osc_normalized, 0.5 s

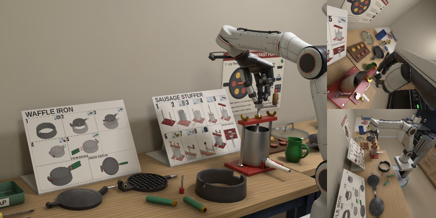R 574 -188 296, -28 -13 -95, 17 -98 8, 29, tips 21 42 176, 33 92 178, 9 92 178, -14 57 90, -30 55 83. Base. Camera -680 1251 691, 77 -59 -24, -60 -80 4

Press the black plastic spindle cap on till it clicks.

[-0.021, -0.019, -0.020, 0.187, -0.390, 0.028, 0.58, 0.000, 0.000, 0.000, 0.000, 0.000, 0.000, 0.000, 0.000, 0.000, 0.000, 0.000, 0.013, 0.002, -0.001, 0.007, 0.000, 0.000, 0.000]
